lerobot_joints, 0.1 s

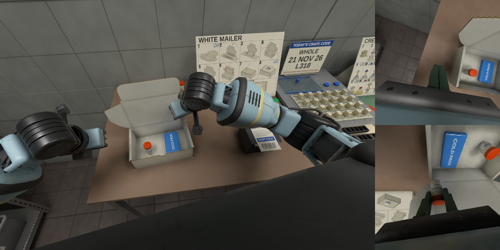R joints 75 29 -61 110 39 -91 51, 535 -102 940, 49 11 -87, -23 97 -1, 28. L joints 71 44 -60 124 44 -94 -116, 477 191 932, 44 -2 -90, -2 -100 2, 0. Torso joints 460. Base. Head -15 52. Camera 153 -20 1369, 60 -16 -79, -26 -97 0
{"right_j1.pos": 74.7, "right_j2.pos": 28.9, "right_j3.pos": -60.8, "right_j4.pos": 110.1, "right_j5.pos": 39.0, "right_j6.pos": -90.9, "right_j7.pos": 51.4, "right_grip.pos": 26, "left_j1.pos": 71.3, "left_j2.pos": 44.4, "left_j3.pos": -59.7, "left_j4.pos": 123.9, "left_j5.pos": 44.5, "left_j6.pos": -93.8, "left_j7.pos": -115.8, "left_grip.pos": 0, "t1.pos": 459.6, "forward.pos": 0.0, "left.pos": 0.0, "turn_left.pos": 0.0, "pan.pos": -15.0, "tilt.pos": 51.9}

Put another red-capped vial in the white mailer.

{"right_j1.pos": 76.9, "right_j2.pos": 20.6, "right_j3.pos": -63.7, "right_j4.pos": 105.1, "right_j5.pos": 36.3, "right_j6.pos": -92.6, "right_j7.pos": 54.4, "right_grip.pos": 17, "left_j1.pos": 71.3, "left_j2.pos": 44.4, "left_j3.pos": -59.6, "left_j4.pos": 123.9, "left_j5.pos": 44.5, "left_j6.pos": -93.8, "left_j7.pos": -115.8, "left_grip.pos": 5, "t1.pos": 459.2, "forward.pos": 0.0, "left.pos": 0.0, "turn_left.pos": 0.0, "pan.pos": -15.0, "tilt.pos": 51.9}
